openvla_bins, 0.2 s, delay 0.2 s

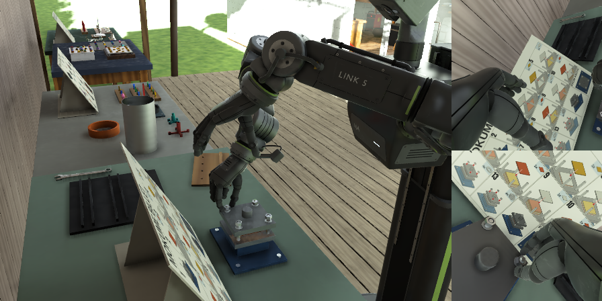R 3 128 953, 0 91 42, -84 23 -50, 9, tips 10 24 105, 15 54 106, 6 38 64, -8 34 56, -18 34 50. L 4 -2 730, 0 91 42, 98 9 -18, 81, tips 13 10 103, 18 -89 104, 3 -90 105, -11 -90 102, -24 -88 86. Base. Camera 619, 0 -91 -42

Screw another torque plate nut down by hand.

128 128 128 128 128 128 0 131 131 127 126 125 127 128 128 128 128 128 128 128 128 128 128 128 128 128 128 128 255 128 128 128 128 128 128 128 128 128 128 128 128 128 128 128 128 128 128
